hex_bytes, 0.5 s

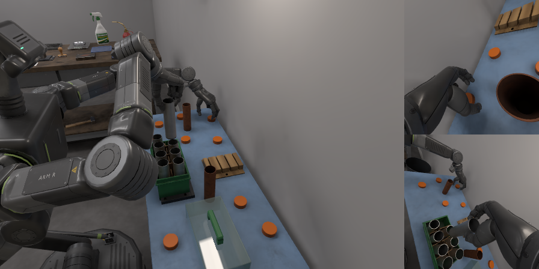R -111 353 671, 1 100 0, 60 -1 80, 31, tips 15 25 124, 24 70 125, 6 72 125, -10 42 56, -22 42 51. L 22 604 1036, 1 100 0, -91 1 42, 57, tips 15 -11 124, 24 -82 125, 6 -83 125, -10 -40 66, -21 -39 60. Base. Camera 659, 0 57 82, 100 0 0

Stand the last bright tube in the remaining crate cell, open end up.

9EF9F7A9680A8096BAD5E8008008008008008008008008008008008008008008007FF7FE801800800800677800800800800800800800800800800800800800800800800800800
